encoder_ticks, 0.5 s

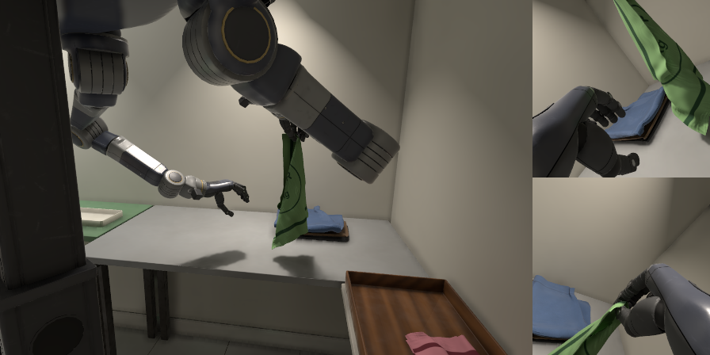R joints 19 60 -73 104 7 -77 58, 563 15 1187, 46 10 -88, 86 18 47, 0, tips 15 51 119, 18 58 126, 4 56 124, -12 52 122, -27 53 109. L joints 76 58 -139 97 -72 -34 129, 478 177 953, 57 -20 -80, -75 26 -61, 54, tips 15 -12 124, 21 -81 125, 4 -81 125, -13 -82 121, -28 -84 109. Torso joints 732. Base. Camera -210 -518 1259, 75 63 -21, 64 -77 2
2267,2731,1220,3231,2125,1175,2709,0,15,51,119,18,58,126,4,56,124,-12,52,122,-27,53,109,2913,2713,469,3156,1225,1658,3521,54,15,-12,124,21,-81,125,4,-81,125,-13,-82,121,-28,-84,109,732,0,0,2048

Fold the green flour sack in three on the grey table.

2266,2732,1222,3222,2129,1183,2707,0,19,72,107,20,36,116,5,48,121,-12,51,122,-27,53,109,2908,2712,474,3149,1227,1662,3523,55,15,-12,124,21,-82,125,4,-82,125,-13,-82,122,-28,-84,109,732,-49,-7,2142
